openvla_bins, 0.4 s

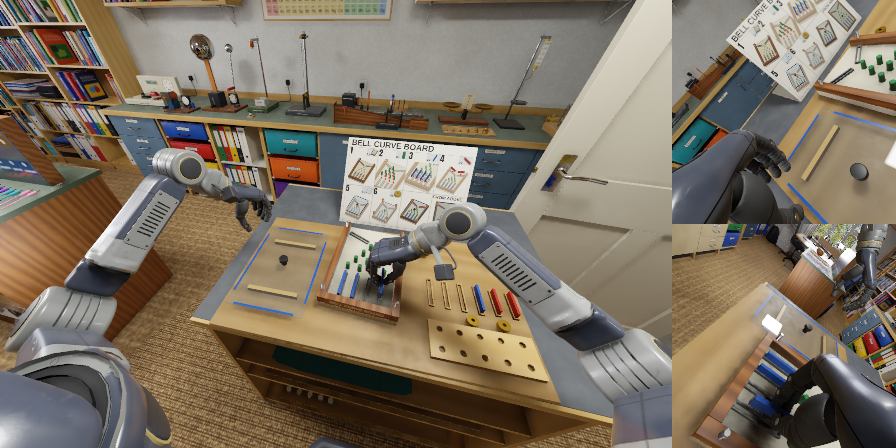R 113 138 571, -3 76 65, -96 -20 18, 1, tips 15 38 124, 23 53 125, 7 54 125, -10 41 57, -22 41 52. L -218 -5 640, 0 76 65, -60 52 -61, 39, tips 15 -20 124, 21 -74 125, 4 -74 125, -12 -74 122, -28 -76 109. Base. Camera 564, 0 -76 -65

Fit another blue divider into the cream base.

106 138 138 128 129 129 1 128 128 128 128 128 128 128 128 128 128 128 128 128 128 128 128 128 128 128 128 128 105 128 128 128 128 128 128 128 128 128 128 128 128 128 128 128 128 128 128
